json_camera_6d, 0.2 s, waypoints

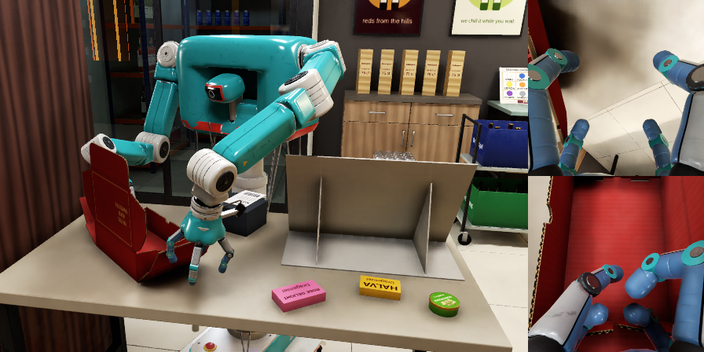R -346 106 1134, 48 83 -29, -86 51 5, 6, tips 0 0 123, 19 0 91, 0 19 91, -19 0 91. L -134 176 894, -19 85 48, 98 20 3, 85, tips 0 50 123, 49 0 123, 0 -49 123, -49 0 123. Base. Camera 535, 1 -95 -31
{"right": {"position": [-0.346, 0.106, 1.134], "rotation": [-0.193, -0.228, -0.954, -0.856, 0.515, 0.050], "gripper": 0.006, "thumb": [0.000, 0.000, 0.123], "index": [0.019, 0.000, 0.091], "middle": [0.000, 0.019, 0.091], "ring": [-0.019, 0.000, 0.091]}, "left": {"position": [-0.134, 0.176, 0.894], "rotation": [0.073, -0.479, 0.875, 0.979, 0.203, 0.030], "gripper": 0.085, "thumb": [0.000, 0.050, 0.123], "index": [0.049, 0.000, 0.123], "middle": [0.000, -0.049, 0.123], "ring": [-0.049, 0.000, 0.123]}, "base": [0.000, 0.000, 0.000]}

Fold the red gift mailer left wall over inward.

{"right": {"position": [-0.346, 0.114, 1.137], "rotation": [-0.199, -0.228, -0.953, -0.843, 0.536, 0.048], "gripper": 0.008, "thumb": [0.000, 0.000, 0.122], "index": [0.019, 0.000, 0.091], "middle": [0.000, 0.022, 0.094], "ring": [-0.020, 0.000, 0.092]}, "left": {"position": [-0.161, 0.147, 0.915], "rotation": [0.071, -0.477, 0.876, 0.979, 0.202, 0.031], "gripper": 0.085, "thumb": [0.000, 0.050, 0.123], "index": [0.049, 0.000, 0.123], "middle": [0.000, -0.049, 0.123], "ring": [-0.049, 0.000, 0.123]}, "base": [0.000, 0.000, 0.000]}
